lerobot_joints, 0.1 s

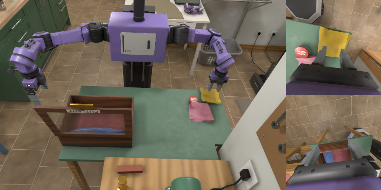R joints 84 72 117 90 -35 -144 -16, 493 -446 224, 0 0 -100, -100 -1 0, 92. L joints 117 128 66 134 -60 -124 52, 268 471 73, 0 0 -100, 0 100 0, 44. Torso joints 757. Base. Camera 1131 8 931, -68 2 -73, -1 100 4
{"right_j1.pos": 83.8, "right_j2.pos": 71.7, "right_j3.pos": 117.0, "right_j4.pos": 90.3, "right_j5.pos": -34.8, "right_j6.pos": -144.5, "right_j7.pos": -15.5, "right_grip.pos": 98, "left_j1.pos": 116.9, "left_j2.pos": 127.6, "left_j3.pos": 66.2, "left_j4.pos": 134.1, "left_j5.pos": -59.7, "left_j6.pos": -124.1, "left_j7.pos": 52.2, "left_grip.pos": 47, "t1.pos": 757.4, "forward.pos": 0.0, "left.pos": 0.0, "turn_left.pos": 0.0}

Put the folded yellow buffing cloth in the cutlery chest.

{"right_j1.pos": 83.9, "right_j2.pos": 71.7, "right_j3.pos": 116.9, "right_j4.pos": 90.3, "right_j5.pos": -34.6, "right_j6.pos": -144.6, "right_j7.pos": -15.4, "right_grip.pos": 98, "left_j1.pos": 117.7, "left_j2.pos": 128.5, "left_j3.pos": 63.1, "left_j4.pos": 135.3, "left_j5.pos": -63.0, "left_j6.pos": -122.0, "left_j7.pos": 51.9, "left_grip.pos": 58, "t1.pos": 756.9, "forward.pos": 0.0, "left.pos": 0.0, "turn_left.pos": 0.0}
